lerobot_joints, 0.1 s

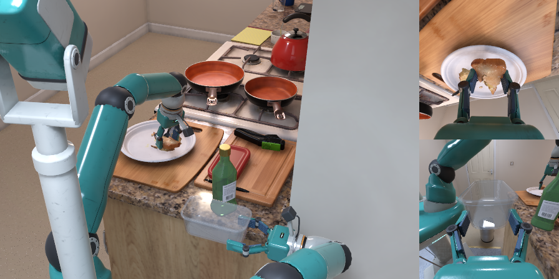R joints -19 80 53 58 103 55, 428 176 119, -75 67 0, 67 75 0, 75. L joints 44 35 62 -30 64 70, 413 674 80, -7 25 -97, -97 -24 0, 48. Torso joints 581. Camera 56 -599 938, 31 78 -54, 93 -37 0
{"right_j1.pos": -18.5, "right_j2.pos": 79.5, "right_j3.pos": 52.9, "right_j4.pos": 58.3, "right_j5.pos": 102.7, "right_j6.pos": 55.2, "right_grip.pos": 78, "left_j1.pos": 44.0, "left_j2.pos": 35.4, "left_j3.pos": 61.6, "left_j4.pos": -30.2, "left_j5.pos": 63.7, "left_j6.pos": 69.7, "left_grip.pos": 50, "t1.pos": 580.7}

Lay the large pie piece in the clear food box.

{"right_j1.pos": -18.5, "right_j2.pos": 79.5, "right_j3.pos": 53.0, "right_j4.pos": 58.3, "right_j5.pos": 102.7, "right_j6.pos": 55.1, "right_grip.pos": 69, "left_j1.pos": 41.6, "left_j2.pos": 29.4, "left_j3.pos": 69.9, "left_j4.pos": -29.8, "left_j5.pos": 63.0, "left_j6.pos": 71.6, "left_grip.pos": 49, "t1.pos": 580.8}
